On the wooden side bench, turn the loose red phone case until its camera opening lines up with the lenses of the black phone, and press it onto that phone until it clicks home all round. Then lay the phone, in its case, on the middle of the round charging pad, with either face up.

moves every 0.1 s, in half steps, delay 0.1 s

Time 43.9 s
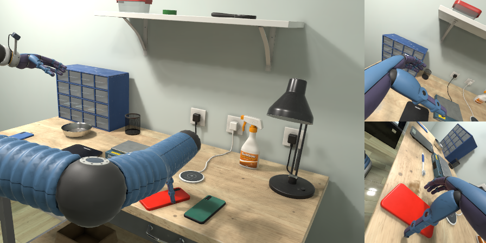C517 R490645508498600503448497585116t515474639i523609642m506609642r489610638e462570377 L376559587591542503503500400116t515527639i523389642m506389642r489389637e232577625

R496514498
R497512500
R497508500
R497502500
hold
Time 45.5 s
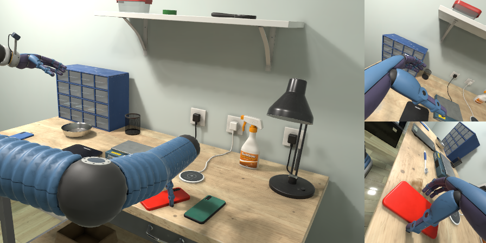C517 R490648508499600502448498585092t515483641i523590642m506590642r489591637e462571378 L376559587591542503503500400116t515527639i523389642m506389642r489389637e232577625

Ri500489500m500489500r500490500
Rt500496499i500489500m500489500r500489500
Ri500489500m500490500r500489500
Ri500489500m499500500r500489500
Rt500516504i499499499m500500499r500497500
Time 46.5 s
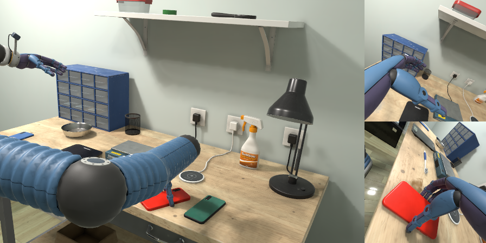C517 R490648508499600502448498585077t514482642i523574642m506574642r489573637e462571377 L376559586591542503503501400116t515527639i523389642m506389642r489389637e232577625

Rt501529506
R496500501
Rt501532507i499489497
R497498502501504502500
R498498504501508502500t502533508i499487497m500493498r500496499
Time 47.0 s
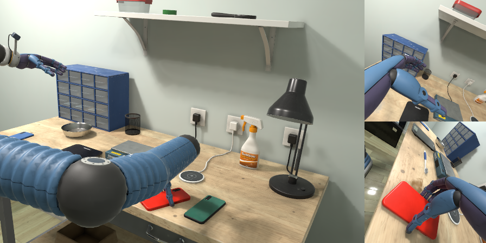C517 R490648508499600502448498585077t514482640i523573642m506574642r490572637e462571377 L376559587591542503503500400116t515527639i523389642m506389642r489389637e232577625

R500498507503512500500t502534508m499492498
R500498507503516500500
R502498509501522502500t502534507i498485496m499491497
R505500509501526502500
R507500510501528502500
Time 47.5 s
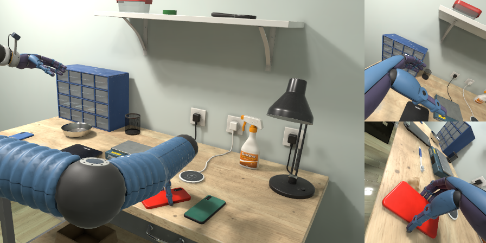C517 R490648510499600502459498591076t514484642i523574642m506575642r490572637e462571377 L376559587591542503503500400116t515527639i523389642m506389642r489389637e232577625

R507498510501530502500
R509498511503532500500
R507500510503532500500
R507500510501532502500t504533507m500490497r500497500
R507498510500532500500
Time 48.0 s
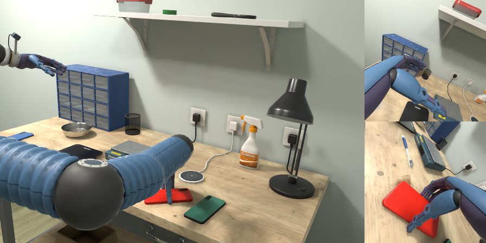C517 R493648513500600503484497599076t513484642i523574642m506575642r490573637e461571375 L376559587591542503503500400116t515527639i523389642m506389642r489389637e232577625

R507500510502532499500
R507500510503532500500
R508498507503532500500t506533507
R507500510501532502500
R507500510501532502500
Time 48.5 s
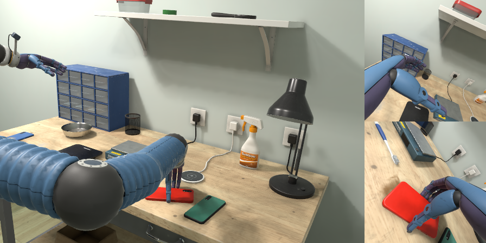C517 R496648515501600503511497599076t513484641i523574642m506575642r490573637e462571375 L376559587591542503503500400116t515527639i523389642m506389642r489389637e232577625

R506500508502532499500e506496508
R505500506502532499500e506496508
R506500508503530500500e507496510
R505500506503526500500
R502500506502522499500
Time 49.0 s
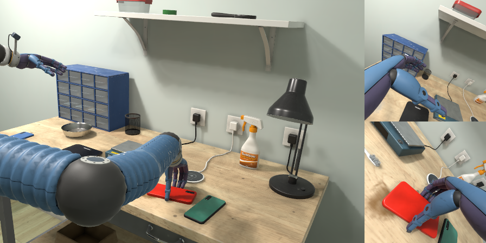C517 R498648518501600502537497593076t514484642i523574642m506575642r490572637e462570377 L376559587591542503503500400116t515527639i523389642m506389642r489389637e232577625

R501500504500518500500
R500500503501512502500
R500502503498508501500t507533507m500489496r499497500
R498506501497504502500
R498506501497504502500
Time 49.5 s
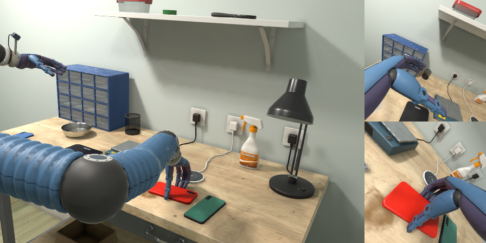C517 R499648519501600501547498588076t514484642i523574642m506575642r490573637e463570379 L376559587591542503503500400116t515527639i523389642m506389642r489389637e232577625

hold
R498502497504504499500
R496500495508502497500t507533507r500499501
R495498494510502497500
R495496494514504495500
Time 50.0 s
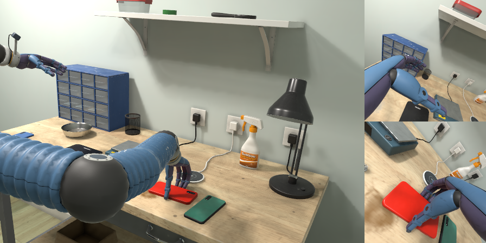C517 R499648519502600502547497588076t515483642i523574642m506575642r489572637e463570379 L376559587591542503503500400116t515527639i523389642m506389642r489389637e232577625

R495494494515504493500
R495492494517502492500
R492492493520502490500
R492490493520502490500t505532506
R496492498517502492500
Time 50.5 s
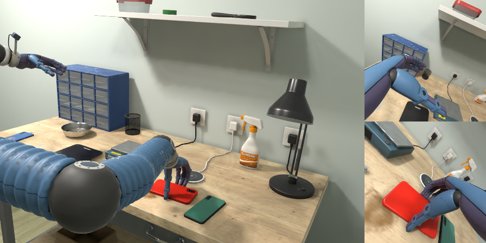C517 R499646518508599514547484587076t516484642i523574642m506575642r489572637e460571372 L376559587591542503503500400116t515527639i523389642m506389642r489389637e232577625

R500496507
R506496518506502498500
R511498527t503531507r500499501
R514498527t500531507
R512498526
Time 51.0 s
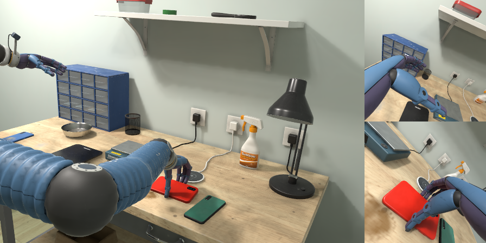C517 R500645521512597521547476585076t518483640i523574642m506574642r489571637e460571373 L376559587591542503503500400116t515527639i523389642m506389642r489389637e232577625

R511498521
R509498515t499532508i499485496r500499501
hold
hold
Rt498531506i499486497m499491497r501496499
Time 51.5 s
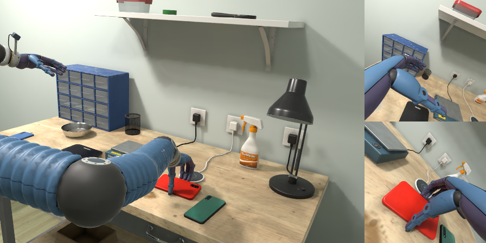C517 R503645526511597520547477585075t517484642i523574642m506574642r489571638e462571377 L376559587591542503503500400116t515527639i523389642m506389642r489389637e232577625

Rt499533506m500493498
hold
R500498500t501532505i499486496m500491497r500501500
Rt502530506m499489497
R501498502
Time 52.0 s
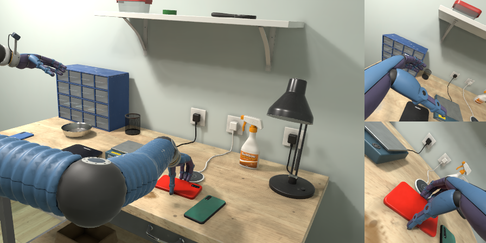C517 R503645526511597521547476585072t515488643i523574643m506576642r490567637e462571377 L376559587591542503503500400116t515527639i523389642m506389642r489389637e232577625

R502498506
R506498511t503530505r500499500
R507498515
R510498520503500498500
R513496523506500495500
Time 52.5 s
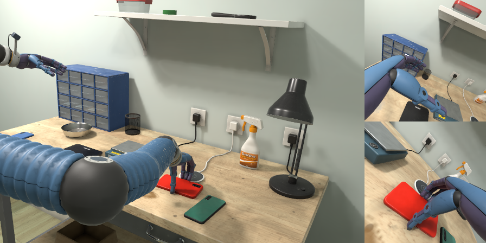C517 R504645528511597521547476585072t515487642i523574642m506576642r490568637e463571379 L376559587591542503503500400116t515527639i523389642m506389642r489389637e232577625

R511494524511500494500
R510494523511500494500i499485496r500501500
R509496518e509496518
R508496514505500496500
R505496509
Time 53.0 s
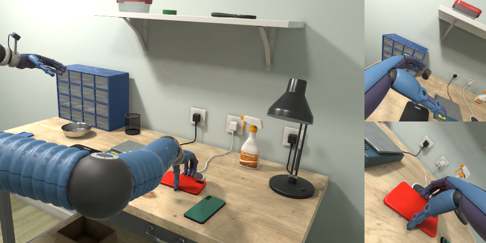C517 R507644533514596525547471584072t515487642i522574642m506575642r490568637e465570383 L376559587591542503503500400116t515527639i523389642m506389642r489389637e232577625

R501498504t504531506r500499500
hold
hold
hold
R501498504r500501500
R503498508503500498500
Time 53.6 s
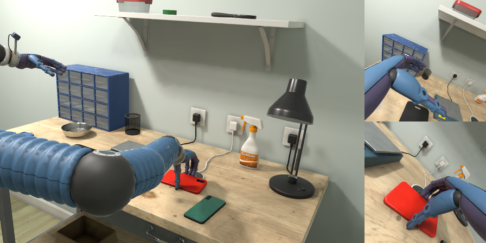C517 R508644535515595526546470584072t516487643i522574642m506575642r490567637e465570384 L376559587591542503503500400116t515527639i523389642m506389642r489389637e232577625

R505496509508500497500
R506496511509500495500
R507496512511502494500r500499500
R505496514512502493500
R505496514511500494500
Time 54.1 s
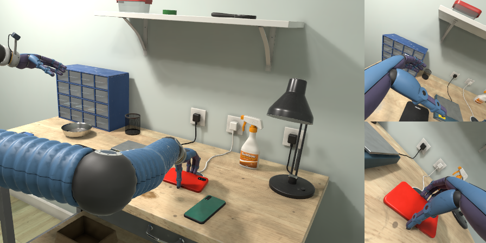C517 R510643538517594531546465582072t517487643i522574642m506575642r490568637e466570386 L376559587591542503503500400116t515527639i523389642m506389642r489389637e232577625

R505498514508500494500
R507498512506500495500r500501500
R507500510503500498500
R506500508497500502500
R506500508488500507500
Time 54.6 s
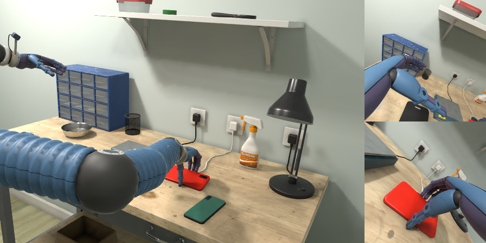C517 R511643541518593533545462581072t517487643i522574642m506575642r490568637e466571388 L376559587591542503503500400116t515527639i523389642m506389642r489389637e232577625

R506500511480500510500t501531506r500499500
R506500511477500513500
R505502509477500513500e515480549
R503502508479500511500
R502500506483500508500r500501500
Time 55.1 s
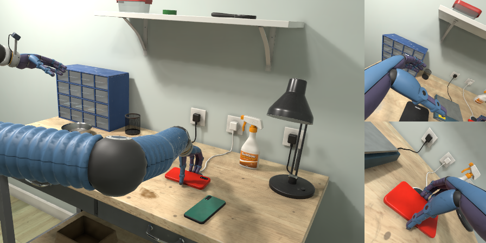C517 R512644542508599515548484586072t517487643i522574642m506575643r490567637e469567396 L376559587591542503503500400116t515527639i523389642m506389642r489389637e232577625

R500500503489500506500
hold
hold
Rr500499500
hold
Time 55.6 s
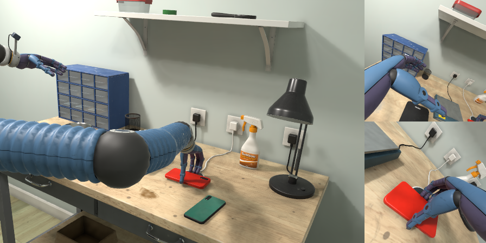C517 R512644543504600508548491587072t517488643i522574642m506575642r490568637e470566401 L376559586591542503503501400116t515527639i523389642m506389642r489389637e232577625

R497500500497500500500t501526505i499487497m500491497
Rt501520505i500496498m500494498
Rt500501500i501521497m500508498r499512501
Rt499479491i501546491m500532495r499534498
Rt499467483i500549488m500553486r500555489
R497494500t499469482i500537486m500542487r500550484
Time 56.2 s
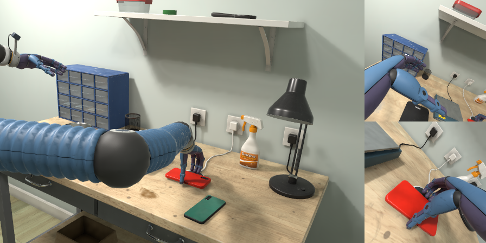C517 R512645543504600507548491587095t516483641i523598639m506589641r489583638e470566401 L376559587591542503503500400116t515527639i523389642m506389642r489389637e232577625

Rt500482487r501528488
Rm500509495r500511494
Rr500505497
R498496501t500500501i500497502m500499502r500499501
R502498506495502504500t499503504i500494505m500493506r500494505
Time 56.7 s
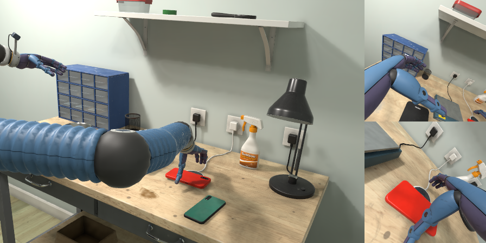C517 R512645543504600507548492587116t516451622i523635625m506634626r490634622e470565401 L376559587591542503503500400116t515527639i523389642m506389642r489389637e232577625

R505500514491504505500t499507507i500491507m500490508r500491508
R506504518491504505500t500509508i500490508m500490508r500490508
R505508516492502503500t500510507i500495504m500495504r500495504
R503510508i500495504m500495503r500495503
R500510503t500499500i500497501m500498500
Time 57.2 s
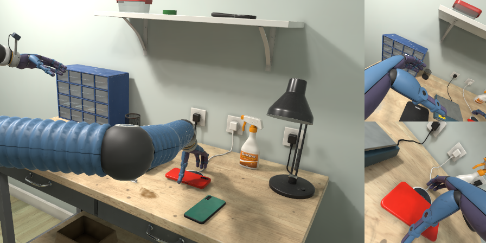C517 R514647545501600501550499586116t515461632i523623635m506622636r490623631e472565408 L376559587591542503503500400116t515527639i523389642m506389642r489389637e232577625

R497506500500500500500t500505503i499491503m500494502
R496502498t500497499i500497502m500498502r500498501
Rt500501500i500496503m500494504r500495503
R497500500t500503501i500495504m501491505r500492505
Rt500509505i500491504m501488505r500490504
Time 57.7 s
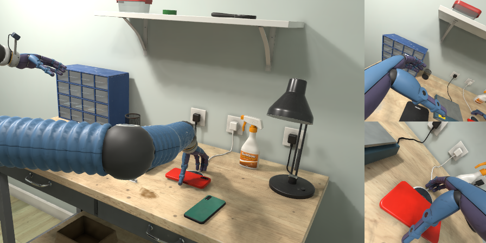C517 R514648546501600501550498586116t515463633i523617639m505619638r490618634e472565409 L376559587591542503503501400116t515527639i523389642m506389642r489389637e232577625

R497502500t500507504i500490502m501486503r500489502
Rt500499500i500489500m501491501r500489500
R497504500t500489494i500490500m500498500r500490500
R496502498t500494496i500499500r500498500
R496500498t500514506i500497501m500497501r500503500
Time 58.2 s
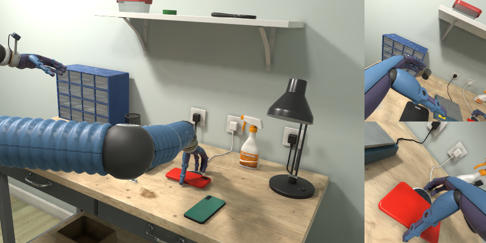C517 R515648547501600502551498586116t515466635i523602642m506615639r490600637e472565410 L376559587591542503503500400116t515527639i523389642m506389642r489389637e232577625

R496500498495500504500t500517508
R497500500
Rt500508503i500494500m500493503r500499500
R497502500r500497500
Ri500494500
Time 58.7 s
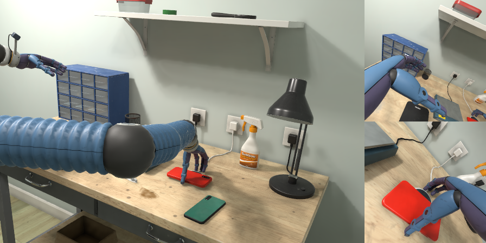C517 R515647547500600501551499586116t515477640i523601642m505615640r490603637e472565410 L376559587591542503503500400116t515527639i523389642m506389642r489389637e232577625

Rt500510502i500489500m501488501r500495500
R498504497m501488501r500493500
Rr500493500
Rt500508502i499493500m500489501
R495504496
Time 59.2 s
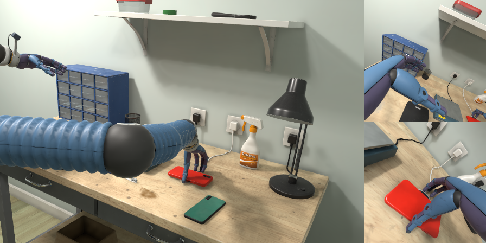C517 R515647548500600501551499586105t515482641i524595642m506611641r490594637e472565411 L376559587591542503503500400116t515527639i523389642m506389642r489389637e232577625

hold
Rt500506500i500493501m501489502r500498500
hold
Rm501490501
R496504495t500505501
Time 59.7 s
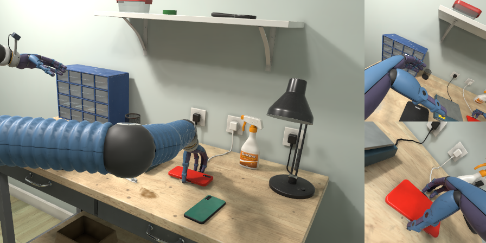C517 R515647548501600501551498586099t515487642i524592642m506609641r490591637e472565411 L376559587591542503503500400116t515527639i523389642m506389642r489389637e232577625

Rt501500500i499501500m500494500r500506500
Rt500490498i499513500m500501500r500516500
Rt500485495i500521498m500505499r500521498
Rt500486496i500518498m500506500r500516498
Rm500506500
Rm500506500
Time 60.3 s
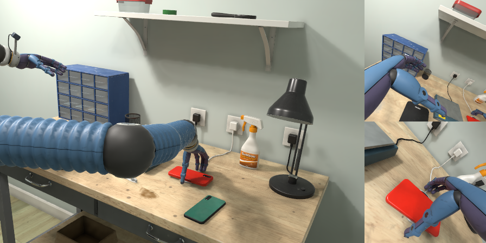C517 R515647547500600501551499586116t515472638i523612641m506611640r490612636e472565411 L376559586591542503503500400116t515527639i523389642m506389642r489389637e232577625

R497500500m500506500
Rm500507501
hold
Rm500508500
R499498498
hold
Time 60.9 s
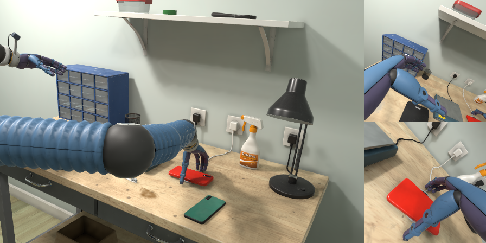C517 R515647547500600501551499586116t515469637i523614641m506614641r490615636e472565411 L376559587591542503503500400116t515527639i523389642m506389642r489389637e232577625

R497494500e501492512 Le503500500
R497486500
R496472498
R493456498499500498500m500497500
R487444493505500491500m500495500
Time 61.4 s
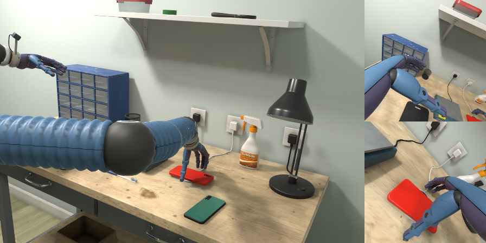C517 R515644547500600500551500586116t515469637i523614641m506619640r490615636e472564411 L377559587591542503503500400116t515527639i523389642m506389642r489389637e232577625

R480438487513500480500
R473436481518500474500
R466434478520500470500
R458434474520500470500
R452436471520500470500
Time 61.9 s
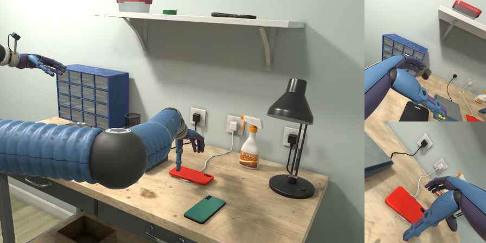C517 R509626543523596515548475584116t515470637i523614641m506615640r490615636e468565394 L376559587591542503503500400116t515527639i523389642m506389642r489389637e232576625

R447440467518498471500
R447446467518498474500
R455458471514500479500
R467470480509500485500
R481482492
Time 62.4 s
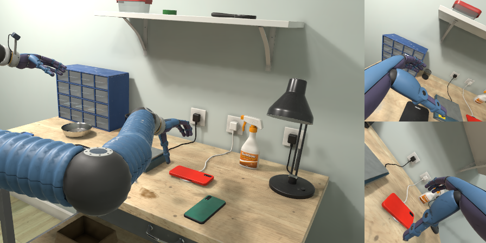C517 R499614537542586528540455580116t515470637i523614641m506615640r490615636e464568381 L376559587591542503503500400116t515527639i523389642m506389642r489389637e232577625

R493492498502500499500
hold
hold
R496496498
hold
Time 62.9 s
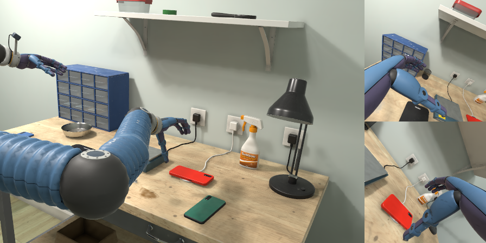C517 R498613536543585529539453579116t515470637i523614641m506615640r490615636e463568379 L377559587591542503503500400116t515527639i523389642m506389642r489389637e232577625

hold
hold
hold
hold
hold
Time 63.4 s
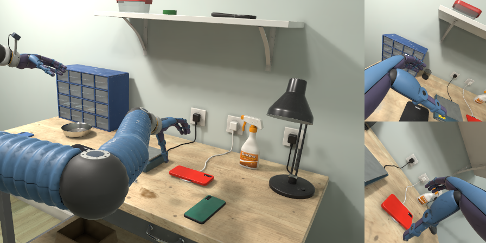C517 R498613536543585529539453579116t515469637i523614641m506615640r490615636e463568379 L376559587591542503503500400116t515527639i523389642m506389642r489389637e232577625

hold
hold
hold
hold
hold
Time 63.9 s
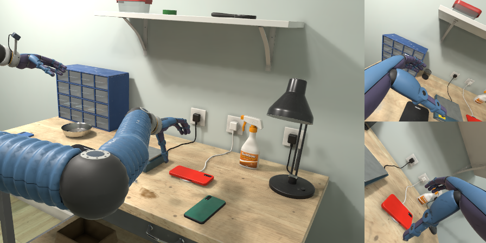C517 R498613536543585529539453579116t515469637i523614641m506615640r490615636e463568379 L376559587591542503503500400116t515527639i523389642m506389642r489389637e232577625

done
